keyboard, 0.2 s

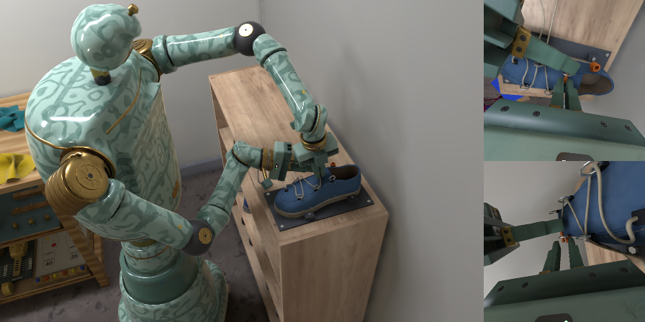R 127 913 886, 97 22 -4, -22 97 -6, 16. L 141 905 849, 14 99 3, 95 -15 27, 5. Base. Camera 1016, -6 70 71, 100 9 0

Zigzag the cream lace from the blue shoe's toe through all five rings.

R> d1 L> a1 w5 x5
